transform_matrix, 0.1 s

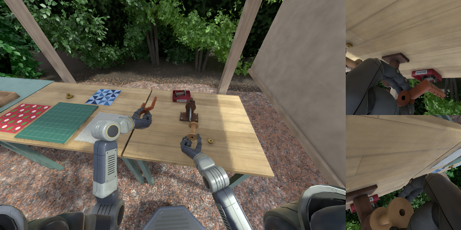R 446 -124 126, 97 -24 0, 19 77 -60, 47, tips 15 15 124, 24 77 125, 6 78 125, -10 42 56, -22 42 51. L 552 118 225, 98 -19 0, 10 53 84, 19, tips 14 -29 124, 23 -62 125, 7 -64 125, -10 -43 56, -22 -42 51. Base. Camera 113 -4 637, 70 -4 -71, -5 -100 0
right matrix: -0.149 0.191 0.970 0.446 -0.586 0.773 -0.242 -0.124 -0.796 -0.605 -0.004 0.126; gripper: 0.047; thumb: 0.015 0.015 0.124; index: 0.024 0.077 0.125; middle: 0.006 0.078 0.125; ring: -0.010 0.042 0.056; little: -0.022 0.042 0.051
left matrix: 0.158 0.101 0.982 0.552 0.824 0.534 -0.187 0.118 -0.544 0.839 0.001 0.225; gripper: 0.019; thumb: 0.014 -0.029 0.124; index: 0.023 -0.062 0.125; middle: 0.007 -0.064 0.125; ring: -0.010 -0.043 0.056; little: -0.022 -0.042 0.051
base: 0.000 0.000 0.000

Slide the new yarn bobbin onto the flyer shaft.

right matrix: -0.120 0.148 0.982 0.448 -0.627 0.755 -0.191 -0.109 -0.769 -0.639 0.003 0.126; gripper: 0.033; thumb: 0.017 0.040 0.119; index: 0.023 0.064 0.123; middle: 0.006 0.067 0.122; little: -0.021 0.042 0.051
left matrix: 0.158 0.101 0.982 0.552 0.825 0.533 -0.187 0.118 -0.543 0.840 0.001 0.225; gripper: 0.004; thumb: 0.015 -0.043 0.120; index: 0.022 -0.056 0.123; middle: 0.006 -0.056 0.122; ring: -0.011 -0.044 0.055; little: -0.021 -0.041 0.052
